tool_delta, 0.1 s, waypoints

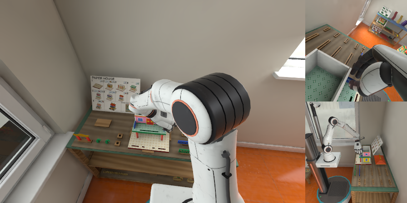R 78 677 484, 3 98 18, 100 -1 -7, 15, tips 21 48 176, 34 84 178, 9 84 178, -14 58 91, -31 56 82. Base. Camera 1615, 0 70 72, 100 0 0

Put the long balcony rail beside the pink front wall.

R494519483500496514499t500500501i500500500m500500500r500499502l501500501 B500499500
